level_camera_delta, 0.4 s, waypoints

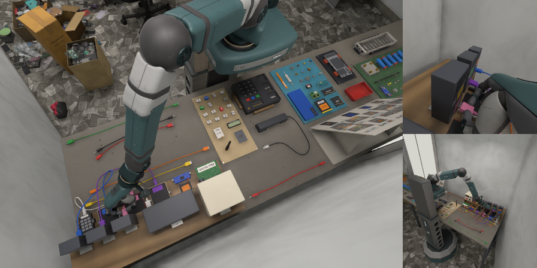R -244 781 18, 14 88 -45, -93 -3 -36, 4, tips 18 33 107, 19 59 109, 6 45 63. Base. Camera 1690, 3 93 38, 100 -3 0

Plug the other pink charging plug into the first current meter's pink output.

R502500494499500500496t502522486i504477483m500500500 B500500500
